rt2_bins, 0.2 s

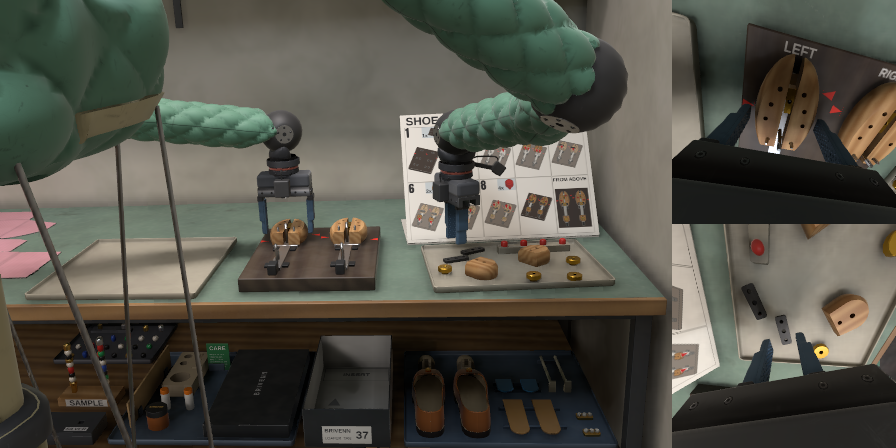R 837 -303 59, 0 0 -100, -77 -64 0, 33. L 799 57 62, 0 0 -100, 30 -95 0, 88. Base. Camera -509 -623 507, 88 38 -29, 38 -92 -5

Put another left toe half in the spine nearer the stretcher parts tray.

0 128 128 128 128 128 128 178 128 128 128 128 128 128 42 128 128 128
